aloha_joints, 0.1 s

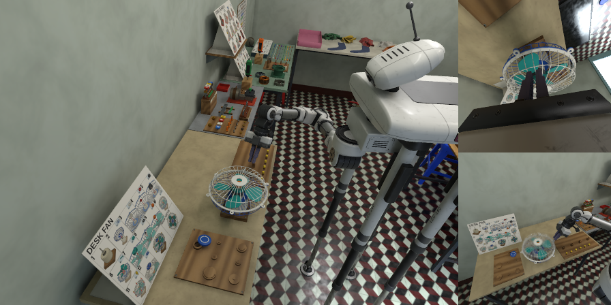R joints 92 82 -73 129 -73 82 -25, 607 -85 201, 22 43 -87, -89 45 0, 7. Torso joints 647. Base. Camera 732 970 1044, -1 -79 -61, -100 -2 5
[1.597, 1.433, -1.270, 2.252, -1.274, 1.431, -0.433, 0.07, 0.647, 0.000, 0.000, 0.000]

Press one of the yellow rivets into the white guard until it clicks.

[1.596, 1.435, -1.266, 2.250, -1.270, 1.433, -0.433, 0.08, 0.647, 0.000, 0.000, 0.000]
